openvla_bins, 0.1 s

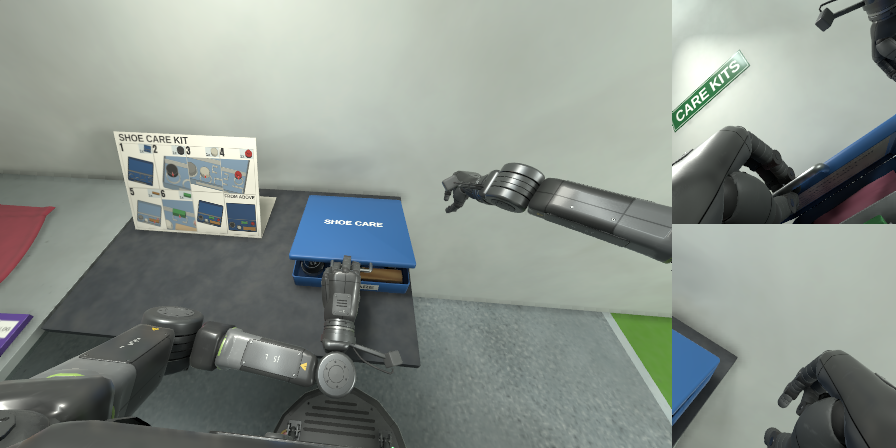R 301 -56 673, -7 51 86, 9 -85 51, 12, tips 15 28 124, 15 66 125, 7 44 74, -10 40 66, -22 40 59. L 34 99 584, 8 -35 93, -4 93 36, 0, tips 16 -40 123, 23 -49 124, 6 -49 123, -10 -42 58, -22 -42 53. Base. Head 5 48. Camera 631, 0 -66 -75

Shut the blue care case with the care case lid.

128 128 128 128 128 128 33 128 128 128 128 128 128 128 128 128 128 128 128 128 128 128 128 136 135 131 128 127 0 128 128 128 128 128 128 128 128 128 128 128 128 128 128 127 128 128 128 128 128
